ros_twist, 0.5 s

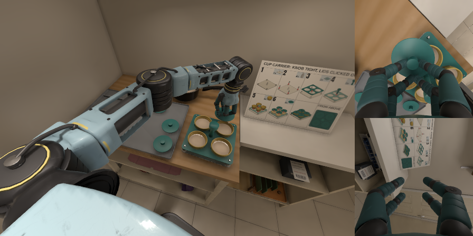R 472 -376 629, 98 8 -20, 20 2 98, 36, tips 19 -26 131, 19 26 131, -19 26 131, -19 -26 131. L 605 89 542, 0 0 -100, -59 -80 0, 16, tips 19 14 130, 19 -19 130, -19 -5 130, -19 5 129. Base. Head 32 49. Camera 120 39 1009, 56 35 -75, 52 -85 0

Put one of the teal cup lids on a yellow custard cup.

right_twist: {linear: {x: 0.000, y: 0.001, z: 0.000}, angular: {x: 0.00, y: 0.00, z: 0.00}}
right_gripper: {position: 0.036}
right_thumb: {thumb_x: 0.000, thumb_y: 0.000, thumb_z: 0.000}
right_index: {index_x: 0.000, index_y: 0.000, index_z: 0.000}
right_middle: {middle_x: 0.000, middle_y: 0.000, middle_z: 0.000}
right_ring: {ring_x: 0.000, ring_y: 0.000, ring_z: 0.000}
left_twist: {linear: {x: -0.066, y: -0.033, z: -0.054}, angular: {x: 0.01, y: 0.00, z: 0.05}}
left_gripper: {position: 0.001}
left_thumb: {thumb_x: 0.000, thumb_y: 0.000, thumb_z: 0.000}
left_index: {index_x: 0.000, index_y: 0.000, index_z: 0.000}
left_middle: {middle_x: 0.000, middle_y: 0.000, middle_z: 0.000}
left_ring: {ring_x: 0.000, ring_y: 0.000, ring_z: 0.000}
cmd_vel: {linear: {x: 0.000, y: 0.000}, angular: {z: 0.000}}
head: {pan: 0.00, tilt: 0.00}
